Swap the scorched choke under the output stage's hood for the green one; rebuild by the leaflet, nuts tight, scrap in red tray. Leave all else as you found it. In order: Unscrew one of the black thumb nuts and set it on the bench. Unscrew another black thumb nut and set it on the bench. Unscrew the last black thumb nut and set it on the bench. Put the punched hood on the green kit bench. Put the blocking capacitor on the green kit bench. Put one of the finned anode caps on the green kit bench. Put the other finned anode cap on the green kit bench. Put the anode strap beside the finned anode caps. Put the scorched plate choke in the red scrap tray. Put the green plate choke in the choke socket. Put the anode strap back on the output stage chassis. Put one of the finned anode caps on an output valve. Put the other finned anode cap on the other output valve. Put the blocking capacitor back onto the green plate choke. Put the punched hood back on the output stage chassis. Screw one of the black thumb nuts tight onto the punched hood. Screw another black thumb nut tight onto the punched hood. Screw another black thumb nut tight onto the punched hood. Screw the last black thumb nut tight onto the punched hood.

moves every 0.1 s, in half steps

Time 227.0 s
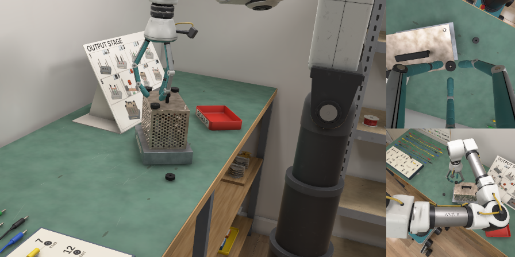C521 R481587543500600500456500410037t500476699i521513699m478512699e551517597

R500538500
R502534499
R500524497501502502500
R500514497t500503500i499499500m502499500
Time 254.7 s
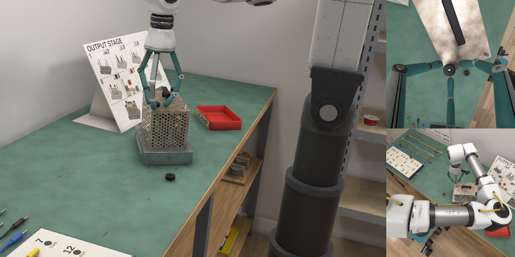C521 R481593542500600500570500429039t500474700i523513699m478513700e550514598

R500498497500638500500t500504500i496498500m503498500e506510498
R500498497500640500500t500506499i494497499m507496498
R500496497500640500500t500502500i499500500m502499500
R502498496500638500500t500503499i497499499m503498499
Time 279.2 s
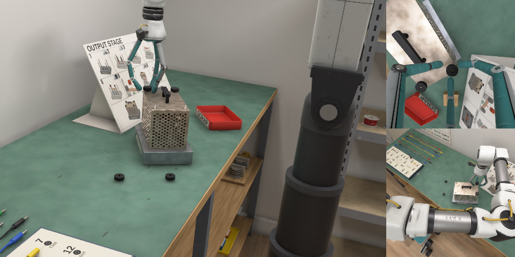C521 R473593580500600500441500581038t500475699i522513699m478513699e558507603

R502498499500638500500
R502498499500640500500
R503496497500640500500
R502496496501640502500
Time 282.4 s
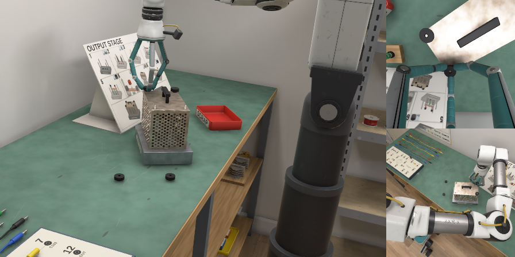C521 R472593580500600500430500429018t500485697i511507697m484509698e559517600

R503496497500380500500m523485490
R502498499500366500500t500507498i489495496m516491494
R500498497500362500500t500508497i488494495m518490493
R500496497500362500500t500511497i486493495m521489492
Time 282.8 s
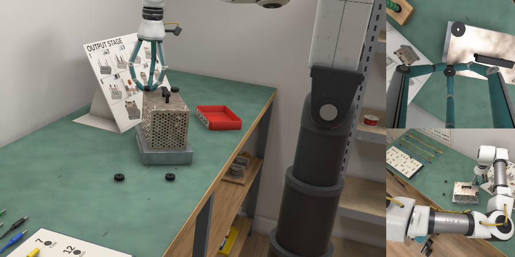C521 R473593580500600500499500400019t500483698i511507697m484508698e559515601

R500496497500362500500t500514495i483492493m523488491
R501496494500362500500t500509497i489496496m516493494
R501498494500360500500
R501498494500360500500t500511497i486495495m519491493
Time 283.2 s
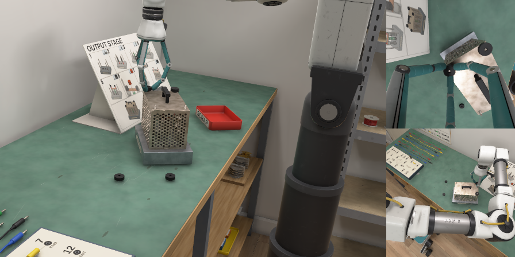C521 R473593581500600500571500430019t500483698i512506697m485508698e559513601

R502496493500360500500t500514496i484493494m520490492
R502496493500360500500t500516495i481492492m523489491
R501496492500360500500m522489491
R502496490499360498500i480493492
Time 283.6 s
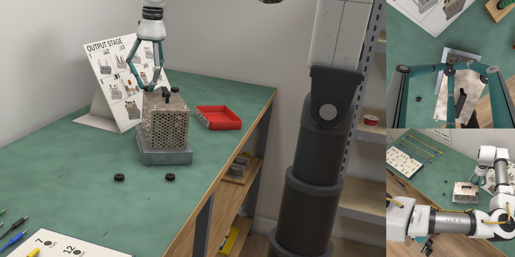C521 R472593581500600501600500504019t500483698i513506697m486509698e559512602

R504498492499360498500i479493492m521488491
R505498491499362498500
R507496492500362500500
R507496492500360500500i478493491m519486491
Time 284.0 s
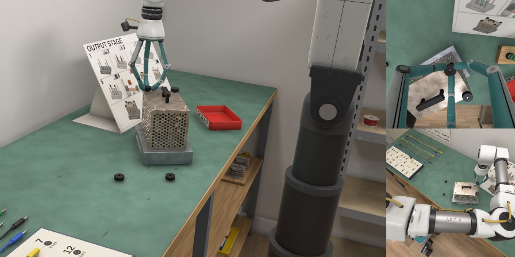C521 R472593581500600500567500575019t500484698i513506698m487510698e558510602

R507498492500360500500e501486504
R507498492500360497500
R508498494500362497500
R508498494500360497500
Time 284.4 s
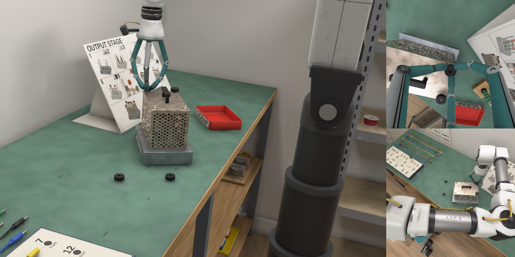C521 R472593580500600501492499600019t500485697i513507698m486510698e557508602

R509498495499360498500t500513495i477492491m520485491
R507498497499360498500
R507498497499362498500
R507498499500368500500t500509497i483493493m516488493
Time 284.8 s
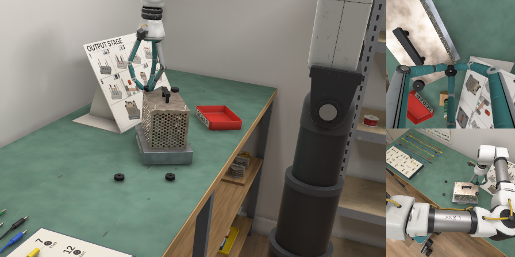C521 R472593580500600500422500562019t500486697i512508698m485510698e557507603

R507498499500406500500t500503499i494497498m506496498
R507498499502448499500t500499500i501500500m501500500
R504498499502480499500t500499500i502500500m500501500
R504498499t500498500i502500500m499500500
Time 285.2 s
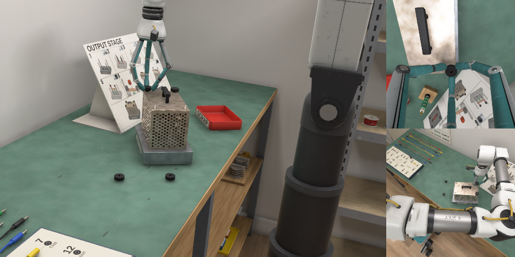C521 R472593580500600500406500534023t500484697i515509698m484512699e558507603

Rt500497500i502500500m498500500
Rt500496500i503501500m496501500
Rm497501500
Rt500499500m499501500
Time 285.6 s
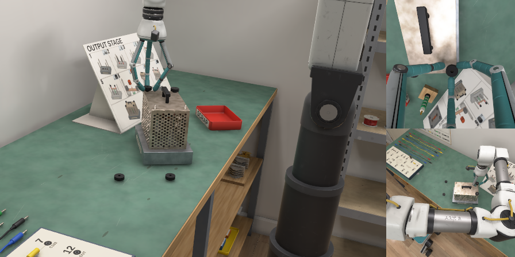C521 R473593580500600500406500534030t500480697i518510698m481513699e558507603

R500496497500524500500t500498501i503502500m499500500
R500496497500568500500t500496502i503502501m498500501
R500496497500608500500t500495502i503502501m497500501
R502498496500630500500i502501501
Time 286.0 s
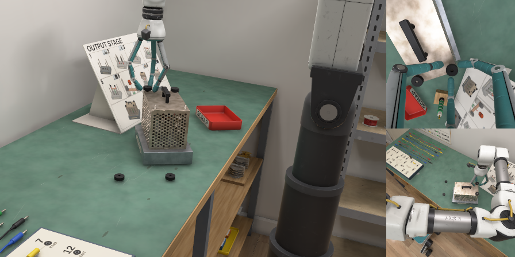C521 R473593580500600500427500568036t500476699i521512699m479513699e558507603

R502498496500636500500
R502498496501638502500t500499500
R500498497501638502500
R500496497501638502500e503502500
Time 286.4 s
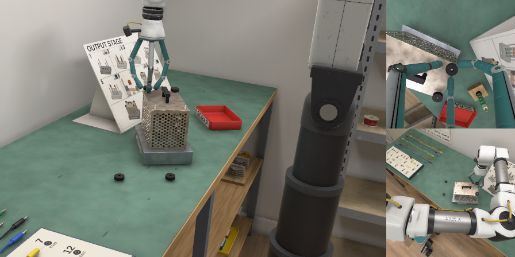C521 R472593580500600500498500600038t500474699i521512699m478513700e558509602

R502496496500638500500
R502496496500640500500
R502498496500640500500
R500498497500640500500
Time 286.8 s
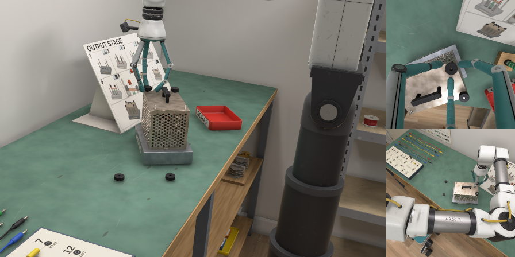C521 R473593580500600500571500570038t500474699i521512699m478513700e558510602

R500496497501638502500
R502498499501638502500
R503498497501638502500
R503498497500640500500
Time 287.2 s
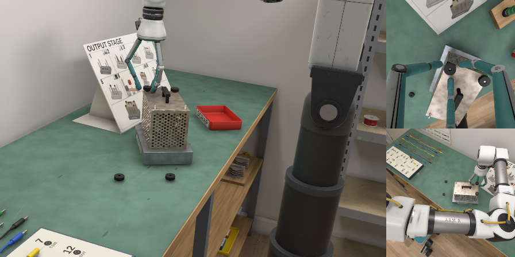C521 R473593580500600500600500497038t500474699i521512699m478513700e559511602

R502496496500640500500
R500498497500638500500
R500496497500638500500
R500498497500638500500i501500500
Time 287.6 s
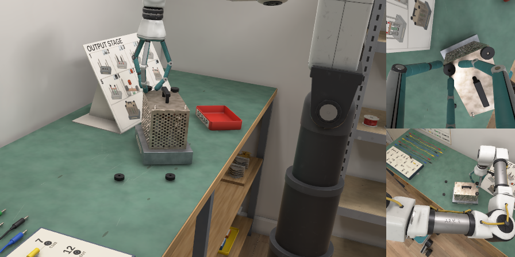C521 R472593580500600500567500426038t500474699i521512699m478513700e559513601

R502498496500640500500e502506499
R500498497500640500500
R502496496500640500500m501499500
R503496497500638500500t500505499i493496499m507495498
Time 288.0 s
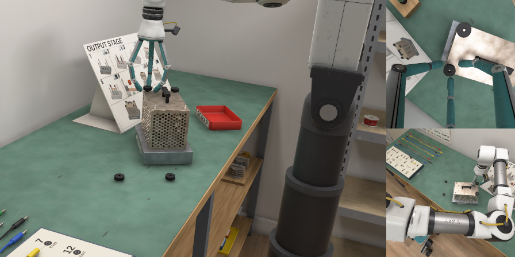C521 R472593580500600500492500400038t500474699i522512699m479512700e559514601

R503496497500638500500t500501500i499500500m502499500
R502498499500638500500t500503500i496498499m504498499
R500498497500616500500t500508498i491495497m510494497
R500498497500574500500t500516495i481489493m519489493
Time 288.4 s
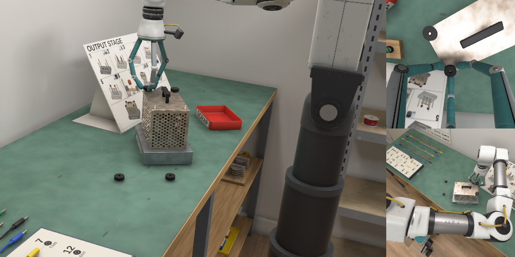C521 R472593580500600500427500432023t500482698i514508697m484511698e559517600

Rt500518494i478487491m524485490
Ri482490493
hold
Rm520484491
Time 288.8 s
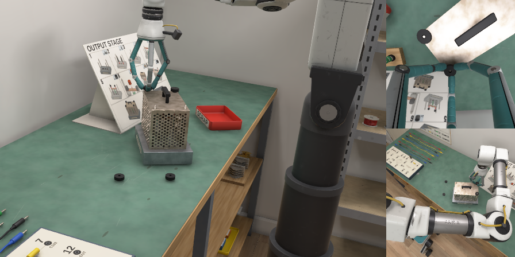C521 R472593580500600500421500439019t500484697i512507697m487511698e559517600

R505496496502500499500
hold
hold
R503496497500454500500
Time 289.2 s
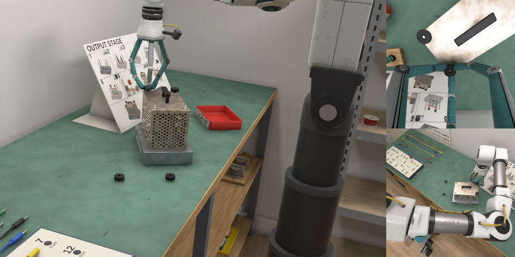C521 R472593580500600500421500438019t500483697i512507697m486510698e559517600

R503496497500410500500
R504496499500374500500
R503496497500364500500
R503496497500362500500
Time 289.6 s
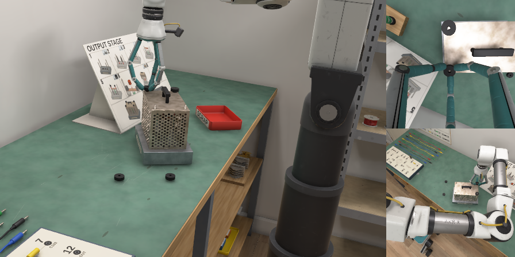C521 R472593580500600500479500402019t500483697i511508696m485508698e559516601

R502496499500362500500i485489493m523487490
R500496497500360500500
R502496496502360499500
R502496496502360499500t500512496i488490495m520490492
